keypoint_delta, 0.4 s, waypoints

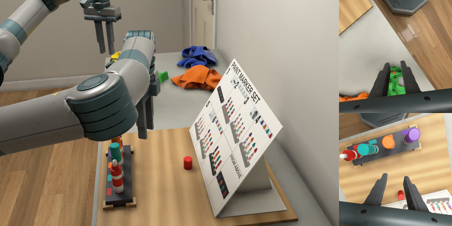R -91 589 917, -1 100 0, 31 1 95, 42. L -255 503 1347, 0 100 0, -93 0 36, 27. Camera 746, -2 50 86, 100 4 0

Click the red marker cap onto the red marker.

R619588502502499500502499500 L500500500
